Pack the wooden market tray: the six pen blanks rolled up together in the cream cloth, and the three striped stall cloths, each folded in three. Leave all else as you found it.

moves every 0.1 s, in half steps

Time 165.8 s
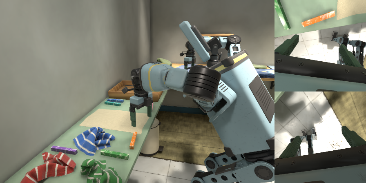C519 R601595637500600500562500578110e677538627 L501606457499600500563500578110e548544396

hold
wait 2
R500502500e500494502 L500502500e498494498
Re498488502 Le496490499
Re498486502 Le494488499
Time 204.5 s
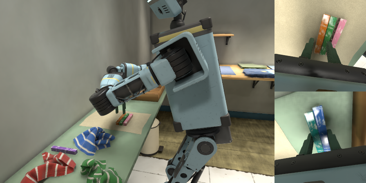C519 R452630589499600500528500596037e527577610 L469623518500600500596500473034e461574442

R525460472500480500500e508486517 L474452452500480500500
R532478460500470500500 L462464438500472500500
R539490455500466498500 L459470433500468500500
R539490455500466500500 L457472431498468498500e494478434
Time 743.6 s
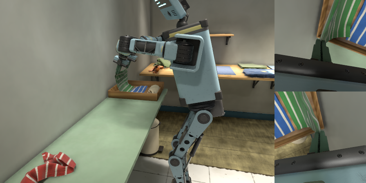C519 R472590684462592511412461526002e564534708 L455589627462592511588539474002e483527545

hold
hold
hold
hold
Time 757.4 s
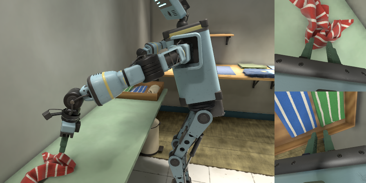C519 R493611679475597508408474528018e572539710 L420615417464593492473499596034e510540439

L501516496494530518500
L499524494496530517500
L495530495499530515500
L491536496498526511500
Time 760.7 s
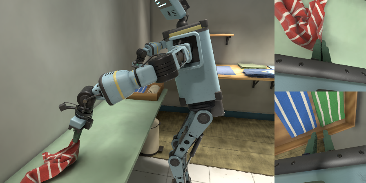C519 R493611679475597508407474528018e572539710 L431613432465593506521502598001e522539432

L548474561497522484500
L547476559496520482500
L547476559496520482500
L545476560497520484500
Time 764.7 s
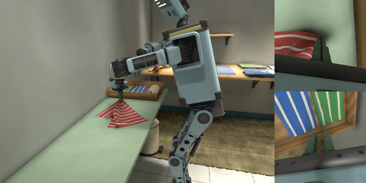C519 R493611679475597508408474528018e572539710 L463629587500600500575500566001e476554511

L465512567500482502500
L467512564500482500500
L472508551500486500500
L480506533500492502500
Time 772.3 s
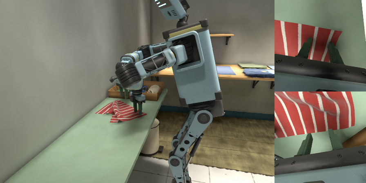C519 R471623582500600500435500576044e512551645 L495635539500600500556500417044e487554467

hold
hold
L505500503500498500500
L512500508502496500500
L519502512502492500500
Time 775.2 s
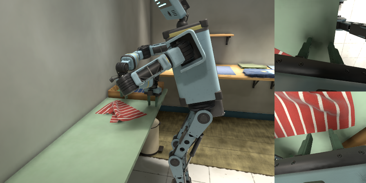C519 R471623582500600500435500576044e512551644 L520632563500600500587500450044e484573495

L462482463500520500500
L458490458500524500500
L454492457500524500500
L454492457500524500500
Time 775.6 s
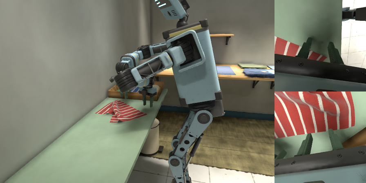C519 R471623581500600500435500576044e512551644 L511629554500600501577500436044e483564483

L456494456500524500500
L456494456498524500500
L454498459498524500500
L455504461500522500500
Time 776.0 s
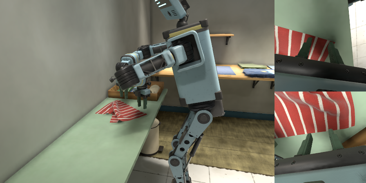C519 R471623581500600500435500576044e512551644 L501628545500600500564500423044e486557471

L462518467500518500500
L470532476500514500500
L481534488
L493526497
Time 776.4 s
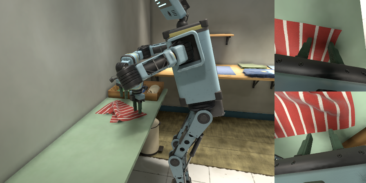C519 R471624581500600500435500576044e512551644 L494633539500600500556500417044e489556465

L500516500
hold
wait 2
L500500500
L500502500
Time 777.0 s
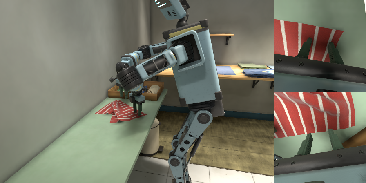C519 R471623581500600500435500576044e512551644 L494636539500600500556500417044e489557466

L500504500
L500504500
L500504500
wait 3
L505504503500498500500
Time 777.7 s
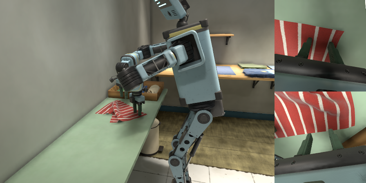C519 R471624581500600500435500576044e512551644 L494636539500600500556500417044e489558466

L509504506500496500500
L519504512500492500500
L526502517500488500500
L530502518500488500500
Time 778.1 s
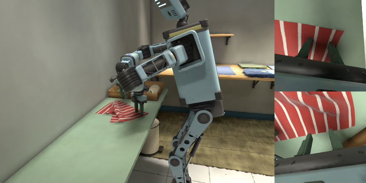C519 R471624581500600500435500576044e512551644 L498636542500600500560500420044e488560468

L530504518500488500500
L531504520500486500500
L531502520500486500500
L529504522500486498500
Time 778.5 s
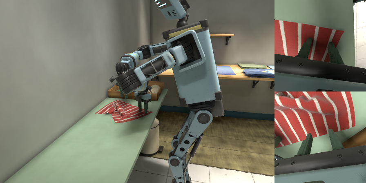C519 R471623581500600500435500576044e512551644 L504636546500600500568500427044e487564473

L527504523500486500500
L527504523500488500500
L528504525500488500500
L528504525502486500500
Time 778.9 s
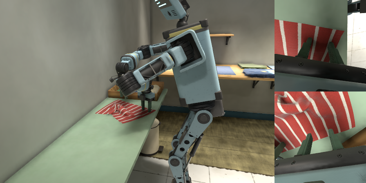C519 R471623581500600500435500576044e512551644 L510636551500600500575500434044e486568479

L526504525500486500500
L524504526500486500500
L524504526500486500500
L524504528500486500500
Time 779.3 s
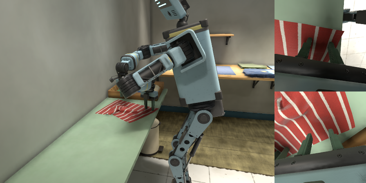C519 R471623581500600500435500576044e512551644 L515636556500600500581500442044e486573486

L522502528500488500500
L522504528502488500500
L522504528502486500500
L520504526500488500500
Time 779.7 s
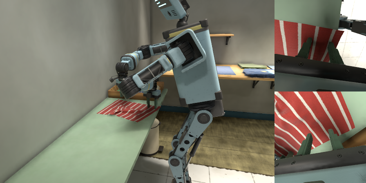C519 R471623581500600500435500576044e512551644 L520636562500600500587500450044e487577493

L514504519500490500500
L508502510
L503502505
hold
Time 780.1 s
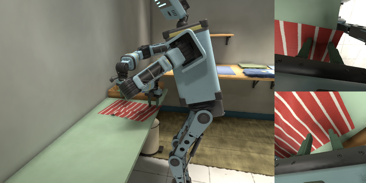C519 R471623581500600500435500576044e512551644 L522636565500600500589500454044e487579497

hold
R503500503500498500500 L498486500
R505502505500494500500 L493470497500498500500
R506504507500492500500 L479462488
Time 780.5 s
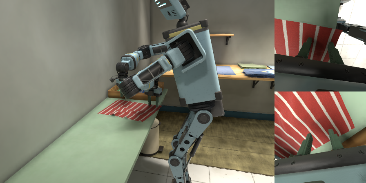C519 R471623582500600500433500575044e512551645 L522633565500600500589500454044e486578497

R508504509500490500500 L463464481
R510504510500490500500 L449472474500498500500
R510504510500490500500 L440480470
R508506510500488500500 L438486466
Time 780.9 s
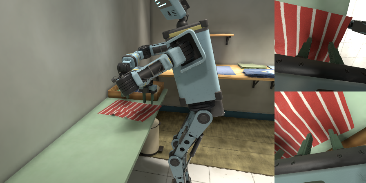C519 R473624584500600500428500569044e512552648 L511626560500600500589500455044e484570487

R508504509500488500500 L436486467500498500500
R510504510500490500500 L436486467
R510504510500490500500 L436486469500498500500
R510504510500490500500e502494510 L436486469
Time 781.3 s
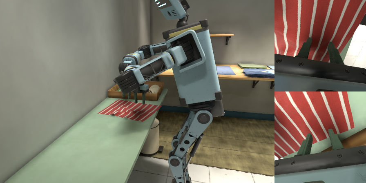C519 R475625586500600500422500563044e513552651 L497623552500600500590500457044e485563476

R508504510500490500500 L436486469498498500500
R508504510500488500500 L435490471
R510506508500488500500 L435496475
R510504508500490500500 L432504480
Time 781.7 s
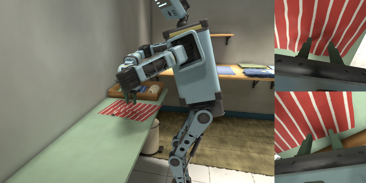C519 R477626588500600500417500556044e514551653 L483621546500600500590500457044e487558469

R508504510500490500500 L430510486
R508504510500490500500 L428514489
R508504510500490500500 L428514491e493492506
R510504510500488500500 L430514490
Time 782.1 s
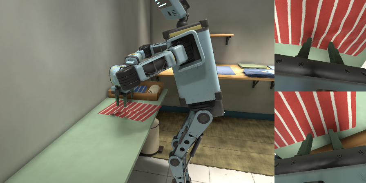C519 R479627590500600500413500549044e515551656 L467624543500600500590500457044e486557470

R508504510500488500500 L432512488
R508504507500492500500 L445510491
R505504505502496500500 L462508496
R503502503502498500500 L481504498
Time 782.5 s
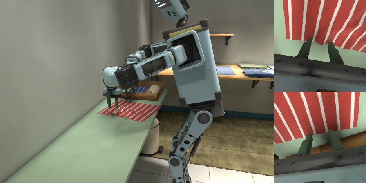C519 R481628592500600500410500543044e515552658 L455626541500600500590500457044e485557472

hold
hold
hold
R500518498 L503518497
R499536496 L505538495
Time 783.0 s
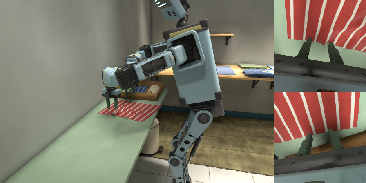C519 R481629592500600500410500543044e515552657 L454627541500600500590500457044e485557472

R500542498 L503546495
R500538500 L500540498
R500524500 L500524500
L502510502
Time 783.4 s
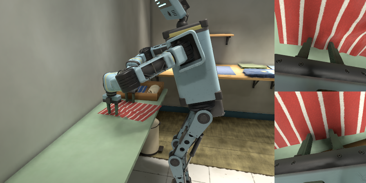C519 R481637592500600500410500543044e516557655 L455636540500600500590500457044e486561473

hold
L500500500
R500502500
R500504500 L500502500
L500506500
R500506500 L500508500
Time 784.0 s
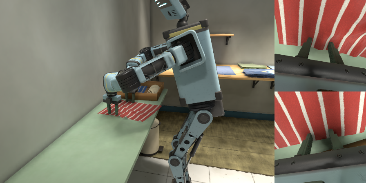C519 R481637592500600501410500543044e516557655 L455636540500600500590500457044e486561473

L500510500
L500508500
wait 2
R500506500498500498490 L500508500500500500490
R500506500498500498490 L500506500500500500490
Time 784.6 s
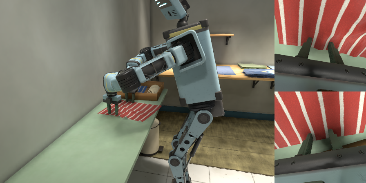C519 R481637592500600500410500543036e516557656 L455636540499600500590500457043e486561473

R500506502500500500490 L500506500500500498490
R500506502500500500490 L500506498500500498490
R500506500500500498490 L500506498500500500490
R500506500500500498490 L502506500500500500490
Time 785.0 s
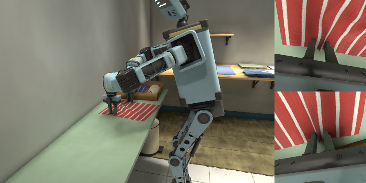C519 R481637592500600500410500543017e516557656 L455636540500600500590500457024e486561473

R502506500500500500492 L502506500500500500490
L502506498500500498492
L500508498
hold
